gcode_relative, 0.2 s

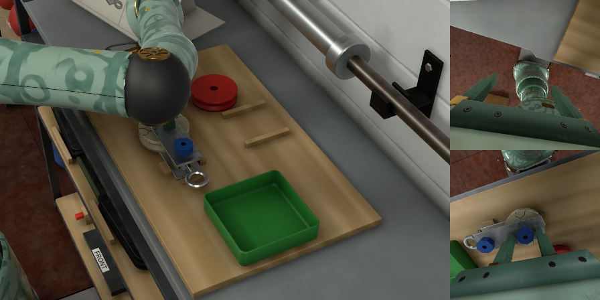R 444 -197 72, 3 1 -100, 12 99 1, 42. L 316 146 202, 0 0 -100, 0 -100 0, 110. Camera 14 -1127 909, 38 64 -67, 86 -50 2

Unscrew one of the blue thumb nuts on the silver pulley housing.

T1 G91 G1 X-0.5 Y-0.4 Z-0.6 A1.3 B0.5 C-25.4 S42.5
